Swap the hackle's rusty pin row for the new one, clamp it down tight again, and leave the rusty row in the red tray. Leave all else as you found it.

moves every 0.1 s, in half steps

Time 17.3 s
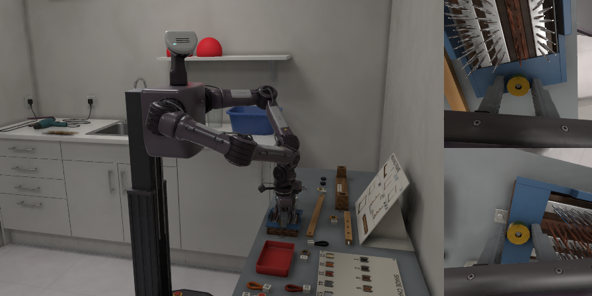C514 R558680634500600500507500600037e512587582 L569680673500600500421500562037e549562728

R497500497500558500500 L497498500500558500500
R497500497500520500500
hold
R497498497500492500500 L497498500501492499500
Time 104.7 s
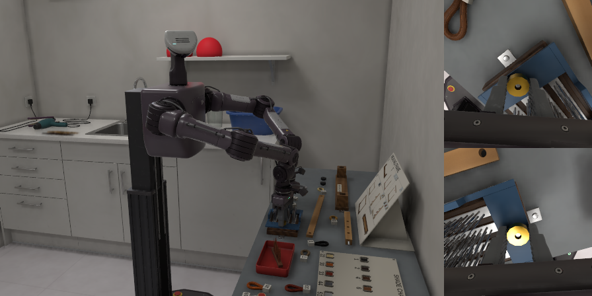C514 R558679634500600500442500419028e513583582 L569679673500600500543500410028e547575735

R496500502501608501500e496522504 L501500499501608499500
R496500502500608500500e500506506 L501500499501608499500
R497500503500608500500e500498503 L501500499499608499500
R497500503500608500500e503496506 L501500499499608499500
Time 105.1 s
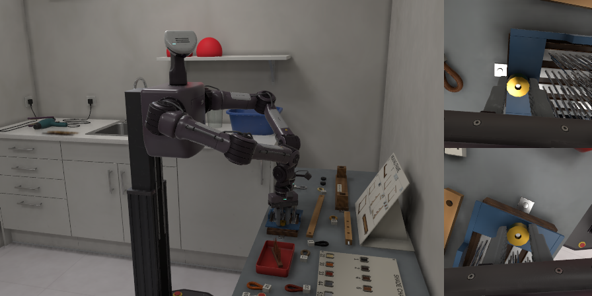C514 R558679634500600500401500488028e513586582 L569680673500600500463500407028e548569732

R497500503500608500500e500498503 L501500499500608497500
R497500503500606500500e500504506 L501500499499608499500
R497500503501608499500e502500504 L501500499500608500500e504486484
R500500503501608499500e500502503 L500500497500608500500e502494489
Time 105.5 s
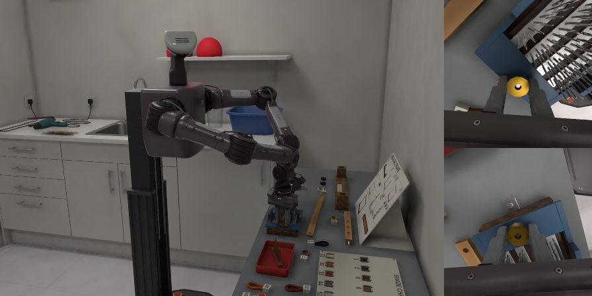C514 R558679634500600500424500565028e513585582 L569680674500600500406500465028e549564729

R500500503501608499500e502500504 L500500497499608499500e501500493
R500500503501608499510 L500500497499608499510e503500494
R500500503501608499508e500504503 L500500497500608500509e500506497
R500500500501600499500 L500500497500600500500
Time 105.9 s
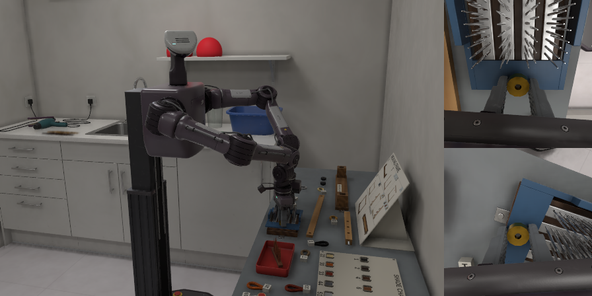C514 R558679634500600500497500600028e512586582 L569680674500600500411500545028e549564728

R500500500500562500500 L500500497499562499500
R499500499500522500500 L499500499499522499500
hold
hold
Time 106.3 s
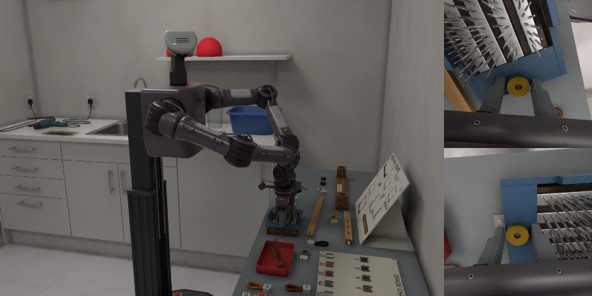C514 R558680634500600500525500597036e512588582 L569680673500600500427500568037e549562728

hold
hold
hold
L497498497
L497498497
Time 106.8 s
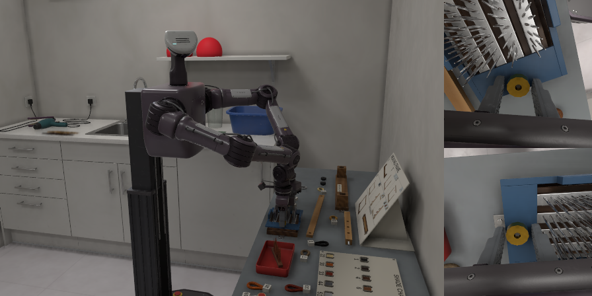C514 R558679634500600500524500597036e512588582 L569680673500600500427500568037e549562728

hold
hold
R497498500500454500500e507480504 L497498500500454500500
R497498500500408500500 L497498500500408500500
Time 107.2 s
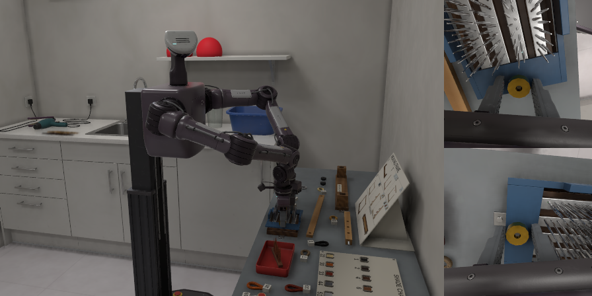C514 R558679634500600500500500600036e513586582 L569680673500600500412500548037e549563728

R499498499500392500500 L497498500500392500500
R496500499500392500500 L497498500500392500500
R499498499500392500500 L497500500500392500500
R499498499500392500500e512468514 L499500499500392500500
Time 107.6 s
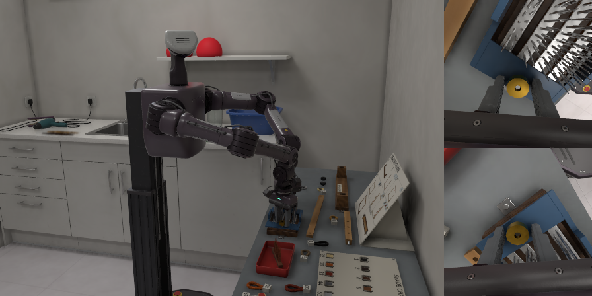C514 R558680634500600500426500568036e514580583 L569680673500600500405500468037e548570732

R499498499500392500500 L499498499500394500500
R497498500500392500500 L497498500500392500500
R497498500501392499500 L497498500500392500500
R497498500501392499500e511464518 L497498500500392500500
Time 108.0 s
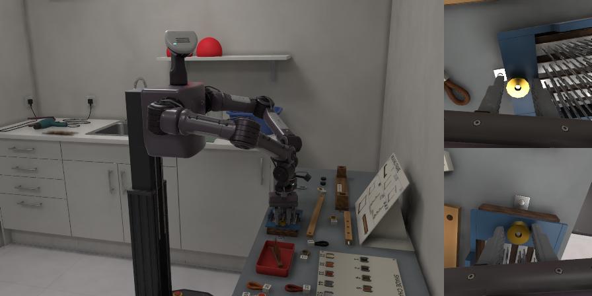C514 R558680634500600500400500491036e516573585 L569680673500600500459500409037e546576735

R497498497500392500500 L499498499500392500500
R497498497500394500500 L499500499500394500500
R497498500500394500500 L497500500500394500500
R499498499500392500500 L496498499500392500500e497518497
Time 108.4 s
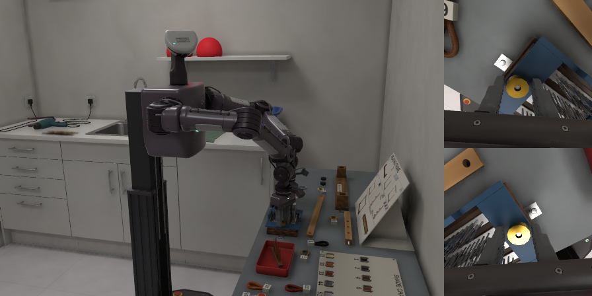C514 R558679634500600500439500421036e518566589 L569680673500600500539500408037e545581737

R499498499500392500500e505486515 L496498499500392500500
R497498497501392499500e501498501 L497498497500392500500
R496498499501392499500e501502499 L499498499500392500500
R499498499500392500500e500504506 L500498497500392500500
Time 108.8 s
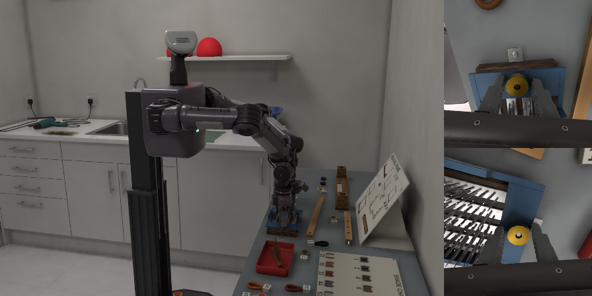C514 R558679634500600500517500401036e519563590 L569680673500600499594500467037e543585738

R496500499500392500500e501508501 L497500500501392501500
R497498500500392500500e500504503 L497498500500392500500e501502496
R499500499500394500500e500500508 L497498500500394500500
R499498499501392499500e500502503 L499496499500392500500e503498494
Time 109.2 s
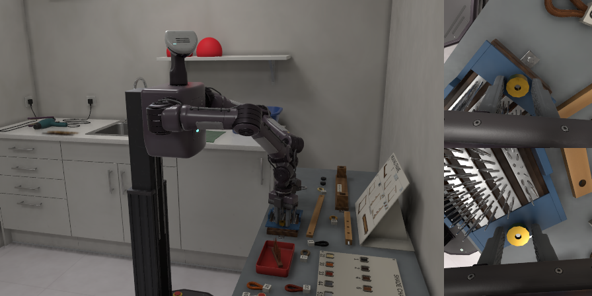C514 R558680634500600500584500446036e519563591 L569680673500600500588500547037e543587738

R497498500501392499500e500506497 L497498497500392500500
R497500497500392500463e502502504 L497498497500392500463e501504496
R497498497500392500500e499502504 L497498500500392500500
R499498499500400500500 L500498500500400500500
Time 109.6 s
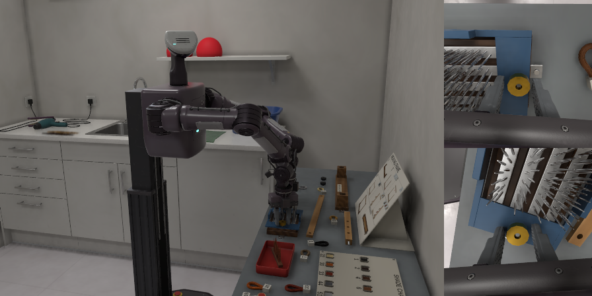C514 R558680634500600500597500524032e519563590 L569680673500600500526500597037e542587738

R499500499500438500500 L497500500500438500500
R499498499
L496498499500498500500
R499498499500508500500 L496498499500508500500
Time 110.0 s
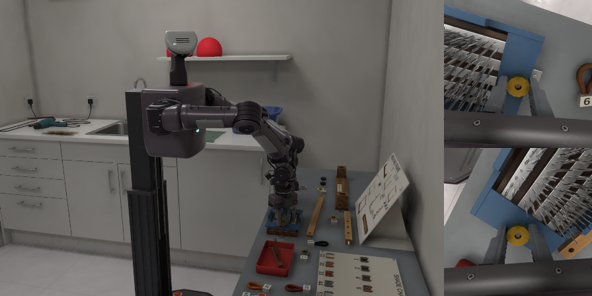C514 R558680634500600500591500541028e519561592 L569680673500600500509500600028e542589738

R499498499500546500500 L496498499500546500500
R499498499500586500500 L496498499500586500500e510482493
R499498499500606500500 L496498499500606500500
R499498499500610500500 L496498499500610500500
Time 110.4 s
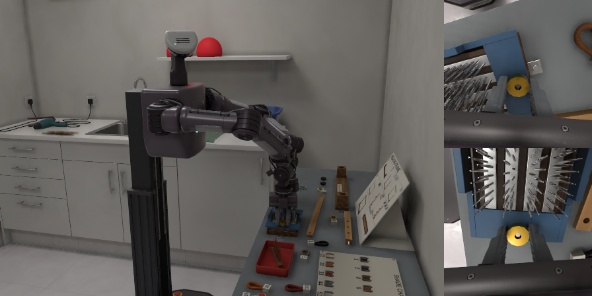C514 R558680634500600500597500478028e518566588 L569680673500600500567500574028e543586738

R499498499500608500500 L497498500500608500500
R497498500500606500500 L497498500500606500500e509478490
R497498500500608500500 L497498500500608500500
R497498500500608500500 L497498500501608499500
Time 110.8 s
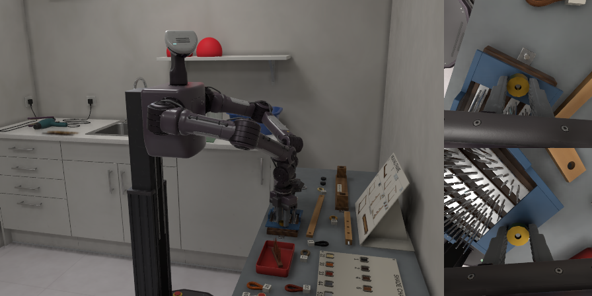C514 R558680634500600500549500413028e516574585 L569680673500600500600500501028e545581737

R497498500500608500500 L497498500501608499500
R497498500500608500500e494526497 L499498499500608500500e509476487
R497498500500608500500 L500498500500608500500
R497498500500608500500 L500498500501608499500
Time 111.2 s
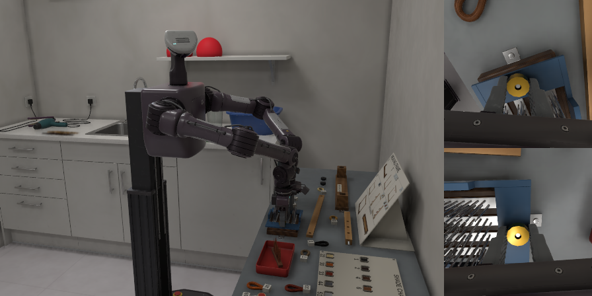C514 R558680634500600500469500405028e514580583 L569680673500600500568500427028e546577735

R497498500500608500500 L500498500501608499500
R496498502500608500500 L500498500500608500500e508476486
R496498502500608500500e496520504 L501498499500608500500
R496498502500608500500e499508504 L501498499499608499500
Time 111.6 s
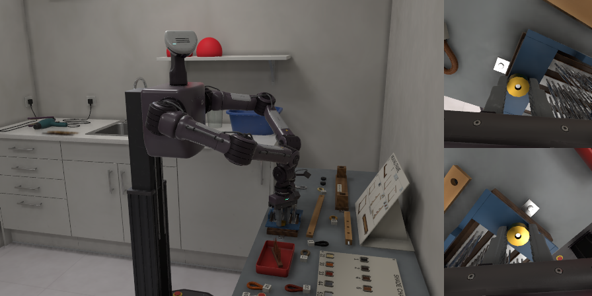C514 R558680634500600500409500459028e512586582 L569680673499600500492500400028e548571733

R497498503500608500500e500498503 L501498499499608499500
R497498503500606500500e502496504 L500498497499608499500
R499498501500606500500e500502506 L500498497499606499500
R499498501500608500500e500498503 L500498497499608499500
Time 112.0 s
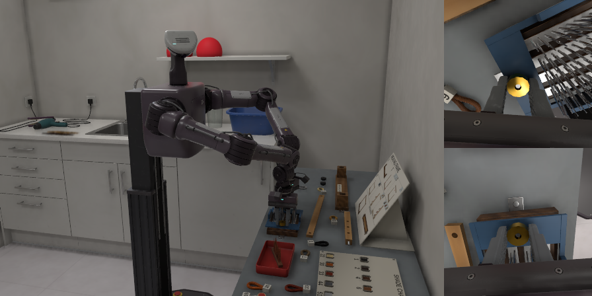C514 R558680634500600500408500539028e512586582 L569680674500600500422500438028e549566730

R499498501500608500500e502500504 L500498497499608499500e502488486
R499498501501608499500e502504504 L500498497499608499500e502496491
R499498501501610499500e502502504 L498498496499608499500e501500493
R499498501501608499510e502502504 L498498496499608499510e501500493
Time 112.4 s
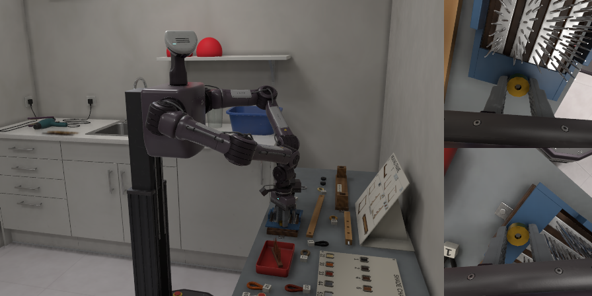C514 R558680634500600500466500594028e512586582 L569680674500600500401500516028e549563728

R499498501501608499508 L498498496500608500509e501508496
R499498501500600500500 L498498496500600500500
R499500499500562500500 L498498496499562499500
R497500497500522500500 L497498497499522499500
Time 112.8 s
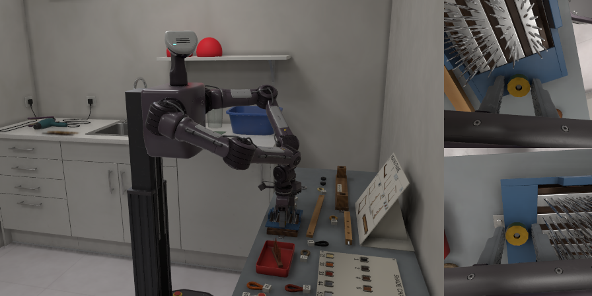C514 R558680634500600500524500597036e511590582 L569680673501600500426500568037e550562727

hold
hold
hold
hold
R499498499501456499500 L499500499500458500500
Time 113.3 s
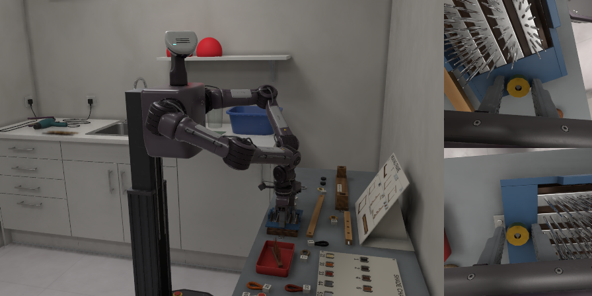C514 R558680634500600500520500598036e511590582 L569680673501600500424501565037e549562727

R499498499501412499500e510474504 L499500499500416500500
R497498500500400500500 L497498500500402500500
R497498500500398500500 L497498500500400500500
R497500500500398500500 L497500500500400500500
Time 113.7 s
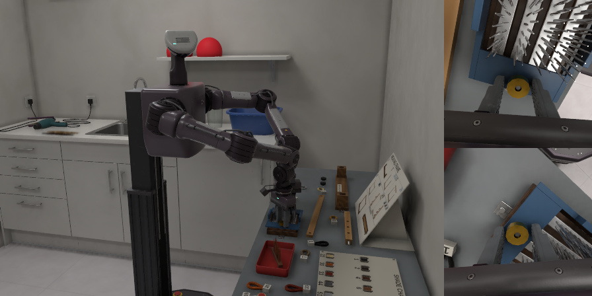C514 R558680634500600500446500584036e513584582 L569680673500600500400500495037e549568731

R499498499500398500500 L497498500500402500500
R499498499500398500500e510472509 L497498500500402500500
R496498499501398499500 L499498499500402500500
R496498499501398499500 L499498499500402500500
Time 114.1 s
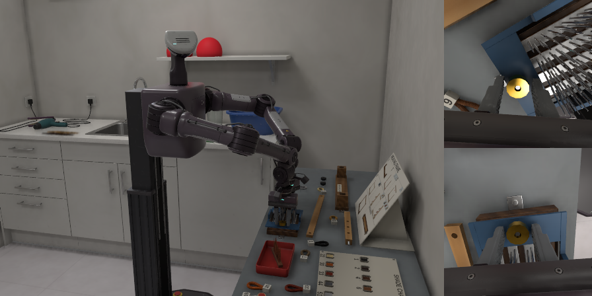C514 R558680634500600500402500521036e515579583 L569680673500600500431500428037e547573734

R497498497500400500500e511468515 L497498500500402500500
R499498499500400500500 L497498500500402500500
R500498500500398500500 L499498499500400500500
R497498500501398499500 L497500497500400500500
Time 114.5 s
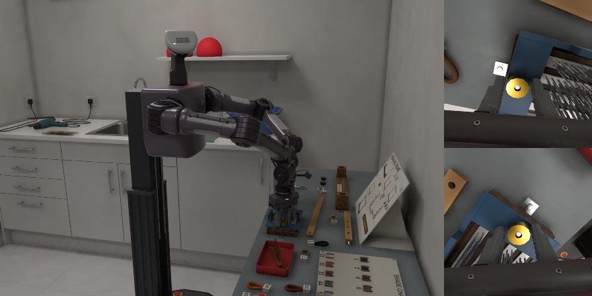C514 R558680634499600500415500447036e517572586 L569680673500600500499500400037e546578736

R499498499501398499500 L497500500501402499500
R497498497500398500500e508466524 L496498499501402499500e496514502
R496498499500398500500 L497498500500402500500
R499498499501398499500e505480515 L499498499500402500500
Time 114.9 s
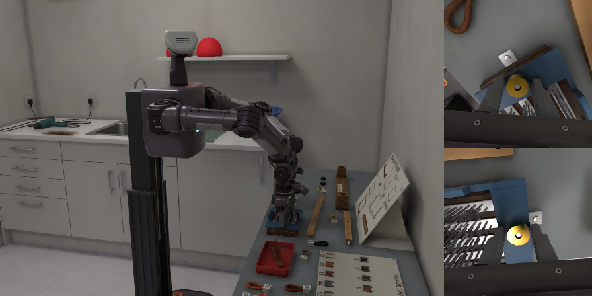C514 R558680634499600500478500402036e518564590 L569680673500600500568500427037e544582737

R497498500501400499500e502498504 L499498499500400500500
R497498500500400500500e500502503 L499498499500400500500
R497500497500398500500e500502506 L497498500500402500500e496518499
R497498497500398500500e503504503 L497498500500402500500
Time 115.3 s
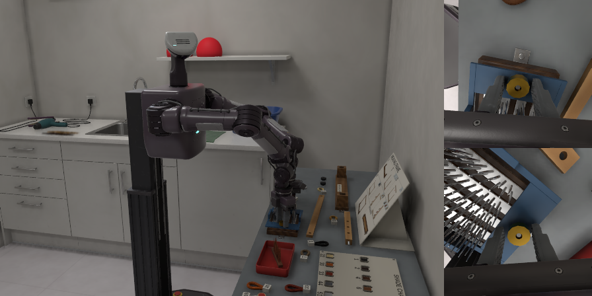C514 R558680634500600500553500415036e519564590 L569680673500600500600500494037e543587738

R499496499501398499500e500502503 L499496499500402500500e501496493
R496502499501398499500e503502503 L496502499500402500500
R499498499500398500500e500504503 L497498497500402500500e503500494
R499498499500398500500e500506503 L497498500500400500500e504498493
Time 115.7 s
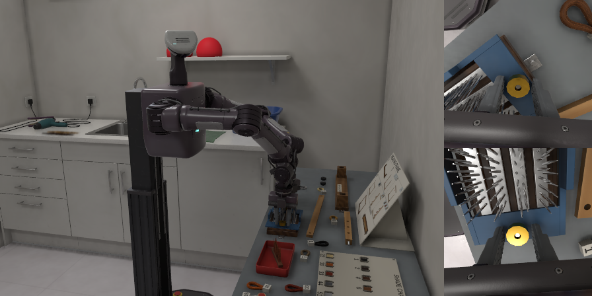C514 R558680634500600500597500477036e519563590 L569680673500600500577500564037e543587738

R497500500500400500463e501508501 L499498499500402500463
R496498499500398500500e501504501 L499498499500402500500e503498494
R496498499500404500500 L497498500500408500500
R499498499501442499500e503496506 L500494497500442500500
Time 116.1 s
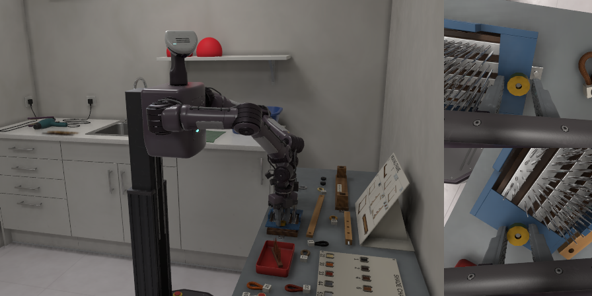C514 R558680634500600500588500547028e519562591 L569680673500600500518500598035e543587738

R499500499 L494500500500480500500
R499500499500498500500
R499500499500506500500 L497500497500508500500
R499500499501544499500 L497500497500542500500
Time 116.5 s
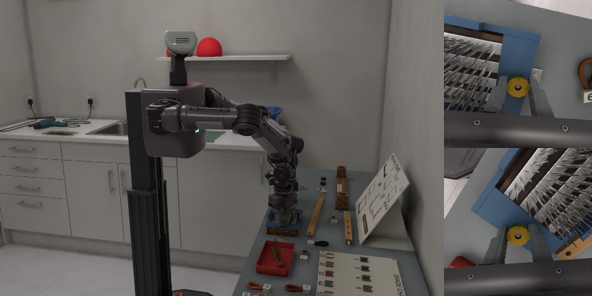C514 R558680634500600500590500544028e519563591 L569680673500600500521500598028e542587738

R499500499500586500500 L497500497500578500500
R499500499500604500500 L497500497500594500500e510480493
R499500499500606500500 L499500499500596500500
R499500499500606500500 L499500499500596500500
